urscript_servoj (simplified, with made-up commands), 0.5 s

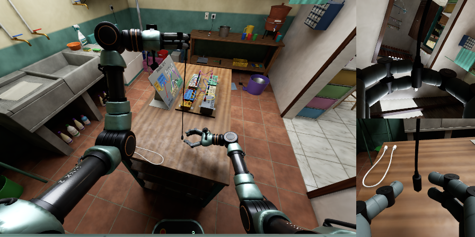R joints 13 4 75 75 -73 2, 556 -54 110, 29 90 -32, 95 -31 1, 32, tips 0 -25 145, 12 24 146, -12 24 146. L joints 55 -7 90 72 -88 -104, 597 -36 598, 17 -98 -8, 92 19 -34, 8, tips 0 14 129, 12 -11 130, -12 -11 130. Torso joints 836. Base. Head 0 48. Camera 134 -1 746, 67 0 -74, 0 -100 0
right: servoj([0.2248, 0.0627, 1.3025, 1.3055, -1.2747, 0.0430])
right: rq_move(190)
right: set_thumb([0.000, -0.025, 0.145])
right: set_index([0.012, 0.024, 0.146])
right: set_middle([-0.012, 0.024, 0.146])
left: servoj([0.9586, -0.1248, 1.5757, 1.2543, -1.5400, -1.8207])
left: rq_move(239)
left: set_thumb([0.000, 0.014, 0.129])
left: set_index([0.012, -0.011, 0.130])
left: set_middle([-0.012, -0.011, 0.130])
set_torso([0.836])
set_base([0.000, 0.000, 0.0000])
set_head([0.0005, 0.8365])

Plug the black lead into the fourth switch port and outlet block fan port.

right: servoj([0.2577, 0.0058, 1.2637, 1.1993, -1.2535, 0.0351])
right: rq_move(205)
right: set_thumb([0.000, -0.020, 0.145])
right: set_index([0.012, 0.021, 0.146])
right: set_middle([-0.012, 0.020, 0.146])
left: rq_move(255)
left: set_thumb([0.000, 0.003, 0.123])
left: set_index([0.012, 0.000, 0.124])
left: set_middle([-0.012, -0.001, 0.125])
set_base([0.000, 0.000, -0.0002])
